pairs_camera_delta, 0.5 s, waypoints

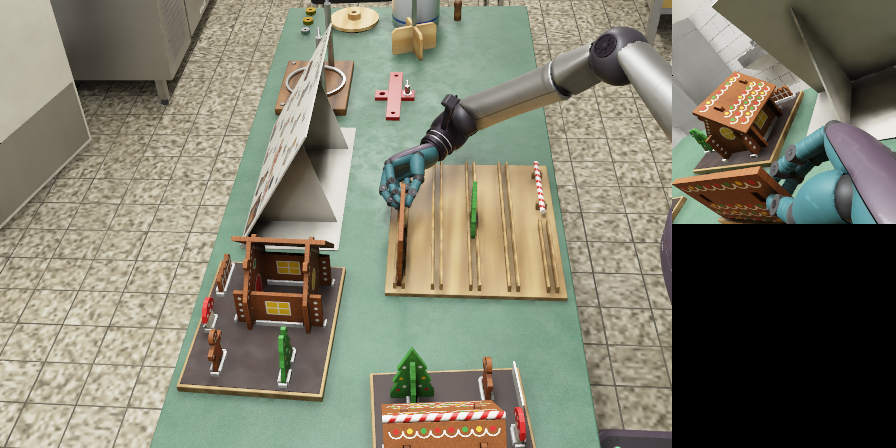R 125 -44 1553, -8 87 -49, -99 -2 12, 2, tips 16 37 125, 26 54 126, 6 55 125, -10 40 58, -21 39 53. Base. Camera 1058, -6 -76 -64

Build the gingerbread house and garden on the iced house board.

position x=-1 y=-23 z=-19 rotation rx=+0.0 ry=-0.1 rz=+0.1 grip=-2 thumb thumb_x=+3 thumb_y=+28 thumb_z=-13 index index_x=-6 index_y=-14 index_z=-7 middle middle_x=-1 middle_y=-10 middle_z=-5 ring ring_x=-1 ring_y=+2 ring_z=-2 little little_x=+0 little_y=+1 little_z=-1 | base forward=+0 left=+0 turn_left=+0.0
